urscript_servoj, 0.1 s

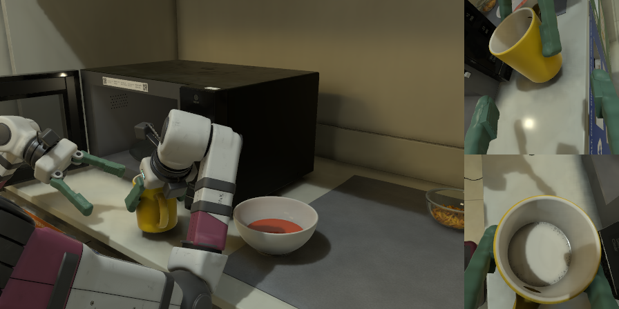R joints 47 9 102 -127 110 -25, 462 -5 79, 23 63 -74, 94 -35 0, 81. L joints 25 36 125 -105 79 -35, 412 90 88, 44 -76 -48, -89 -32 -31, 100. Torso joints 583. Camera -7 -581 400, 73 61 -31, 64 -77 0
servoj([0.8147, 0.1626, 1.7868, -2.2247, 1.9272, -0.4446]) # right
rq_move(47) # right
servoj([0.4290, 0.6234, 2.1752, -1.8364, 1.3805, -0.6154]) # left
rq_move(0) # left
set_torso([0.583])

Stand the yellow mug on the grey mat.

servoj([0.8113, 0.2190, 1.8127, -2.1654, 1.9274, -0.4126]) # right
rq_move(71) # right
servoj([0.4321, 0.6128, 2.1773, -1.8454, 1.3889, -0.6125]) # left
rq_move(102) # left
